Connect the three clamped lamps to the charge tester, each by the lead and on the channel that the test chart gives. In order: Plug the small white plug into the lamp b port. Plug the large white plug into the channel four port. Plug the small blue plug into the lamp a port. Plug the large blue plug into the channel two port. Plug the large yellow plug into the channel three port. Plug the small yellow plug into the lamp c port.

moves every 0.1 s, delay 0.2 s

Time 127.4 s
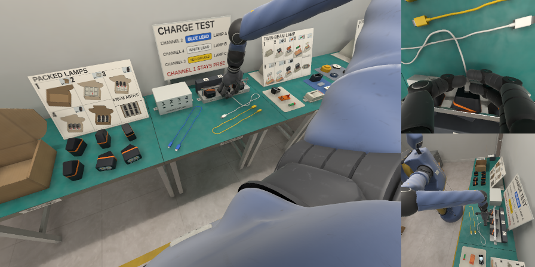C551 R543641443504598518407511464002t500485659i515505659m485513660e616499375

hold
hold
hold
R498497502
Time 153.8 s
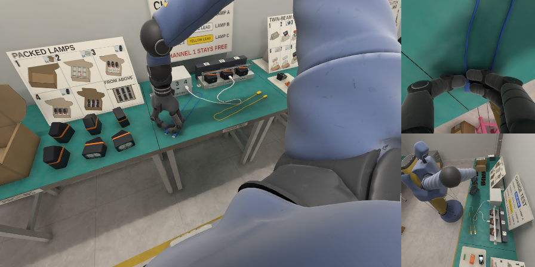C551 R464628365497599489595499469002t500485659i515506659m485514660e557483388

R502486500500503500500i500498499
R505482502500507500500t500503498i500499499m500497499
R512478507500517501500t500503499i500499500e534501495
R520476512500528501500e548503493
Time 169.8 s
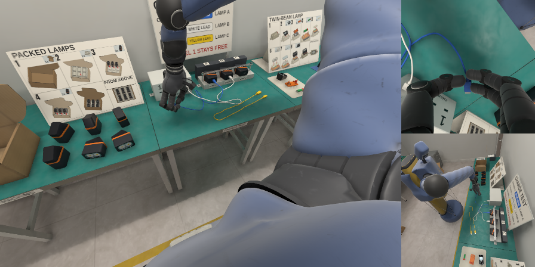C551 R472611385489599511445503417004t500484659i515505660m485515661e579482383

R494507515501527500500e480503506
R494506514501520499500e484506507
R497503509501512500500e490505504
R499500502501504500500e498503502
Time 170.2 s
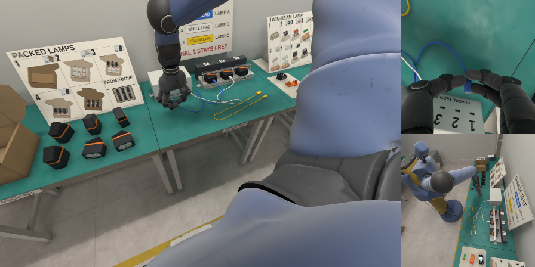C551 R470615392495599515414504449004t500484659i515505659m485515661e570482385

Ri500497499m500495498
Rt500504498i500498500m500496499
R499498500500500500500i500499500
R496496506499501500500
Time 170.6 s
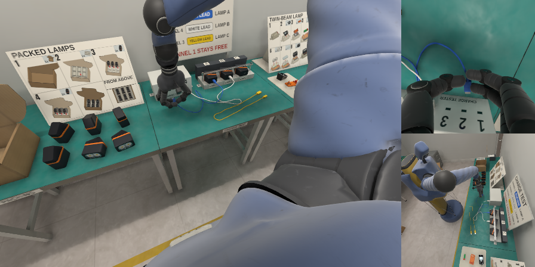C551 R470616395497599516409504459004t500484659i515504659m485515661e568482386

R494494513499502501500i500498499
R493495516498503502500
R492498517497504503500
R492501518497505503500
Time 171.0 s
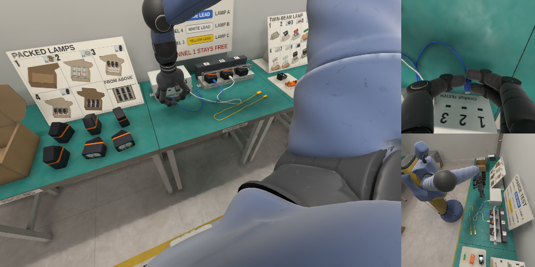C551 R468615398497599515408504460004t500483660i515505660m485515661e568482386

R493502517497504503500
R493501515498504503500
R495500511499503502500
R497499505
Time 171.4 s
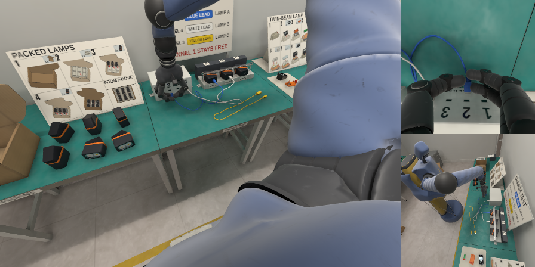C551 R465616405494599511406498466004t500483660i515505660m485515661e569485387

hold
hold
R500499499500500501500
hold
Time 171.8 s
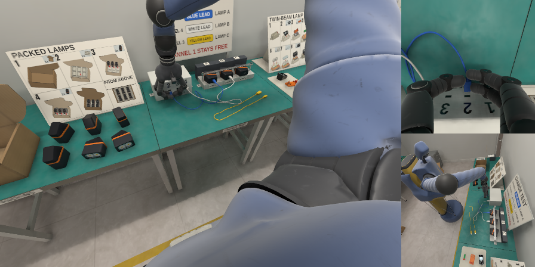C551 R464616408493599510405496468004t500483660i515505660m485515661e569486388

hold
R499497500501500499500
R498497502
R498497503501501499500
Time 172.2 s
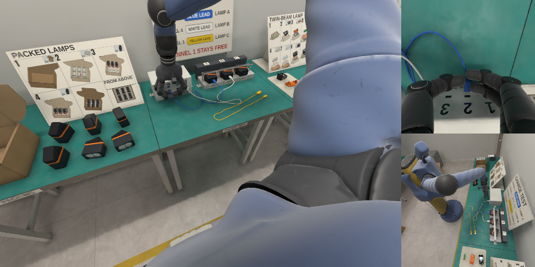C551 R464616409492599510405495468004t500483660i515505660m485515661e569487388

R498498503e499507504
R498498502500500500500e500506503
R499499501
hold
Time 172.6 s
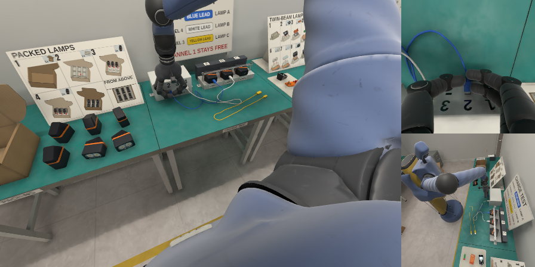C551 R463616410493599511405497469004t500483660i515505660m485515661e568487388

hold
R498498502t500505497
R497498504t500504498
R497497506t500505498m500496498
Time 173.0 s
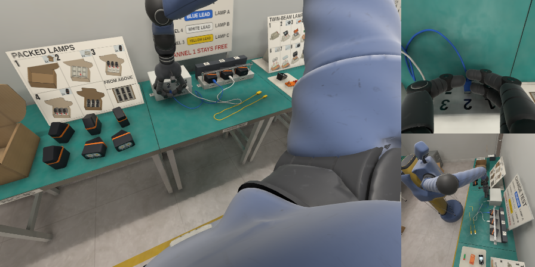C551 R463616411493599510405497469004t500483660i515505660m485515661e568487388

R496497507t500505497i500497498
R496497509i500496498m500495498
R496497509t500506497
R497497506i500495497m500494497
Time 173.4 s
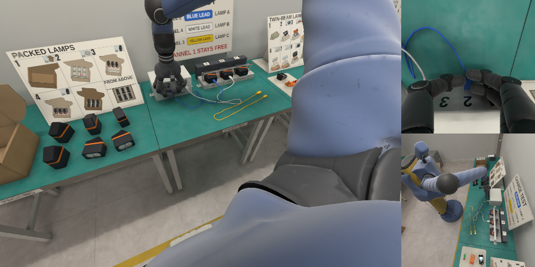C551 R462615412493599510405497468004t500484659i515505661m485515661e567487389

R497498505
R498499502
R499500499
R499500498
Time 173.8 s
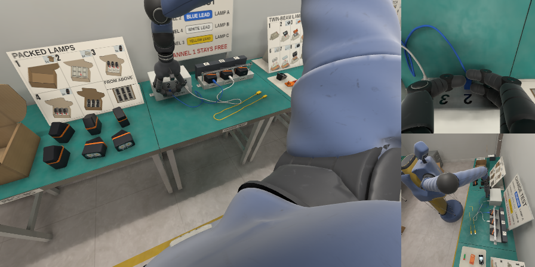C551 R462615414493599510405497468004t500484659i515505660m485515661e566487389

hold
hold
Rt500505497i500497498m500495497
Rt500500498i500505499m500500498
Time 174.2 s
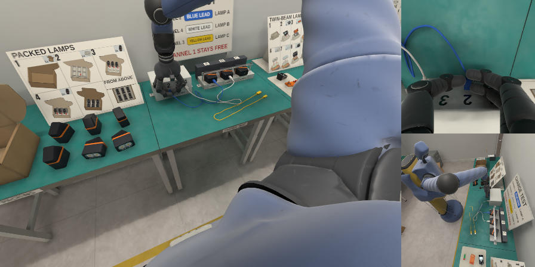C551 R462615413493599510405497468004t500484659i515505660m485515661e566487388

Rt500495500i500514500m500505499
Rt500493501i500516500m500507500
R500498499t500493500m500507500
Rt500497499m500506500
Rt500499499
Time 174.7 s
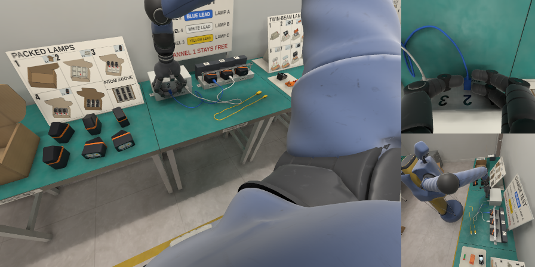C551 R462615413493599510405497468018t500479659i515518660m485519660e566487388

hold
R500494498500501500500
R501486495500502500500m500501501
R504477491500504500500
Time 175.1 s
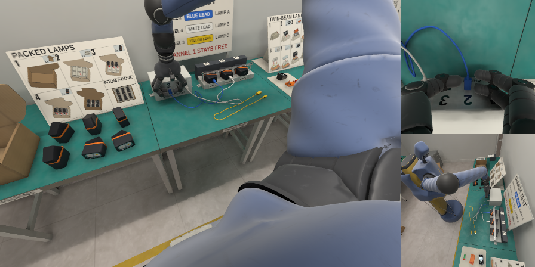C551 R462615413493599510405497468024t500477658i515522660m485523660e567487388

R510470486500505499500m500499501
R522470483500508499500m500498500e523491490
R536475482500512499500e535497490
R547484487500514498500e542502490
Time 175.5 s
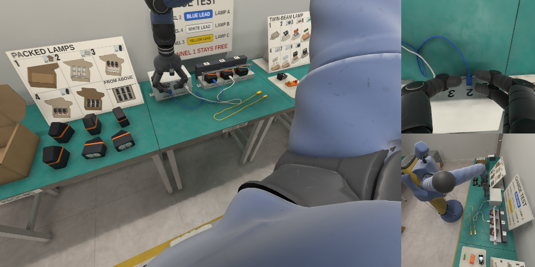C551 R465606409494599511403497474024t500477658i515522660m485523661e570482385

R552491493500514498500e544506489
R554497498500515498500e545511489
R554500501500515498500e547514489
R555501504500515498500e543508485
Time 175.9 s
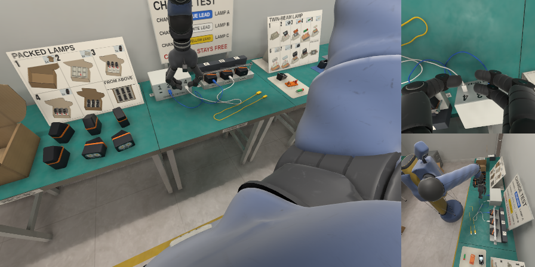C551 R484600405497599512400498493023t500477658i515522660m485522660e587482380

R555502507499515498500e534493478
R554503508499514498500e529489476
R553503509500514497500e527488476
R553504511500515498500e528497479
